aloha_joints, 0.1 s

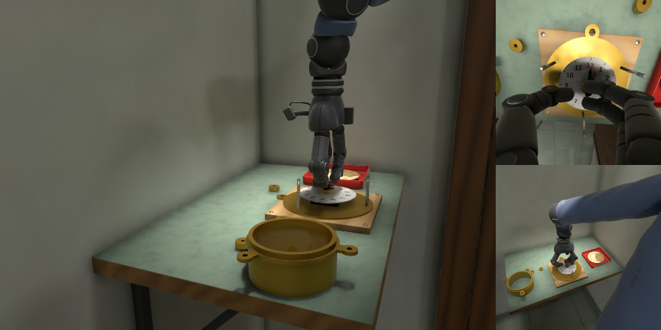R joints 131 17 -123 113 -58 28 -134, 671 -3 63, 0 0 -100, 72 -69 0, 13, tips 0 -18 159, 15 17 160, -15 17 160. Torso joints 450. Base. Camera 41 374 279, 92 -31 -23, -33 -94 -3
[2.281, 0.297, -2.142, 1.974, -1.004, 0.489, -2.330, 0.08, 0.000, -0.018, 0.159, 0.015, 0.017, 0.160, -0.015, 0.017, 0.160, 0.450, 0.000, 0.000, 0.000]

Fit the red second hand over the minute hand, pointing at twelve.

[2.287, 0.296, -2.153, 1.979, -0.991, 0.490, -2.440, 0.09, 0.000, -0.018, 0.159, 0.015, 0.017, 0.161, -0.015, 0.017, 0.160, 0.449, 0.000, 0.000, 0.000]
